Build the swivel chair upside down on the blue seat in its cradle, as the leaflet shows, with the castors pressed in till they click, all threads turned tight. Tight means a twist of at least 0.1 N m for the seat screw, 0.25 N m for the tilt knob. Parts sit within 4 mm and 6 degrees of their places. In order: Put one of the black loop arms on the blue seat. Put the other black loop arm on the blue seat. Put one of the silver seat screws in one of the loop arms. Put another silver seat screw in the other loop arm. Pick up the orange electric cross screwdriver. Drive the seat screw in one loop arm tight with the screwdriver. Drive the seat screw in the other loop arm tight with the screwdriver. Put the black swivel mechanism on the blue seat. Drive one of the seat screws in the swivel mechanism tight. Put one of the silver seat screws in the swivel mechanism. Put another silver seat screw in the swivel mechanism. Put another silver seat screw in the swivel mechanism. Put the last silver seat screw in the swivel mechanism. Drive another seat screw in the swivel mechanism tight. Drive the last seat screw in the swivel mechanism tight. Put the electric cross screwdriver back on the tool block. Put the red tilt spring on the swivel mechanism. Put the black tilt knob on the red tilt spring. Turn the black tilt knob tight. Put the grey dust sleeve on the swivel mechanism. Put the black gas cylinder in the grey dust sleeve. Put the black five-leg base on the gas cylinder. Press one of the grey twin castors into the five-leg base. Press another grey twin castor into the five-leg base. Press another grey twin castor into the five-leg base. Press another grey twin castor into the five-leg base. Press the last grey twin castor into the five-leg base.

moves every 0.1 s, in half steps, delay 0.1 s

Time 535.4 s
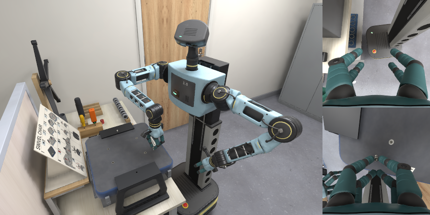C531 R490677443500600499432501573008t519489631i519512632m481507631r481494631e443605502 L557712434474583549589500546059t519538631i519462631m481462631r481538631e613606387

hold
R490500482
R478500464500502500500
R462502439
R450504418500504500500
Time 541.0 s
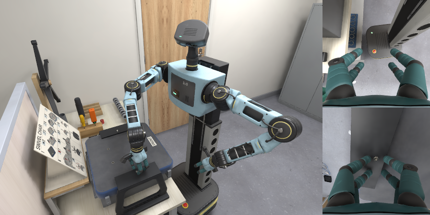C531 R470686410500600500434500576022t519482631i519520631m481519631r481483631e459613485 L557712434474583549589500546059t519538631i519462631m481462631r481538631e613606387

Ri500498500
R502496504
R502484504r500499500
R500470504
R498460505497494504500
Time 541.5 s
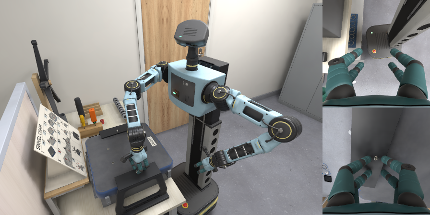C531 R470684410500600500434500575020t519482631i519519631m481518631r481482631e459612485 L557712434474583549589500546059t519538631i519462631m481462631r481538631e613606387

R492456511494484506500
R479450525490474510500
R465444544486466512500
R443442567483462514500
R428444585481458515500
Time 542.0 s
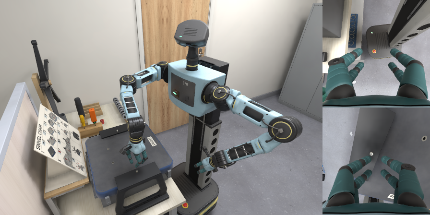C531 R465674416493599491422500563020t519482631i519519631m481518631r481482631e449605494 L557712434474583549589500546059t519538631i519462631m481462631r481538631e613606387

R414450597482460512500
R409456605482462512500
R406464606484464509500
R407470606486468508500
R417476594487472505500
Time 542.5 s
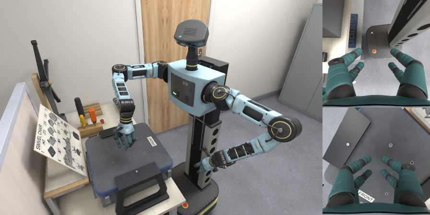C531 R445665437490596474407500538020t519482631i519519631m481518631r481482631e435599523 L557712434474583549589500546059t519538631i519462631m481462631r481538631e613606388

R430480580489478504500
R448486558493484504500
R463492541496490502500
R480496522
R491498512
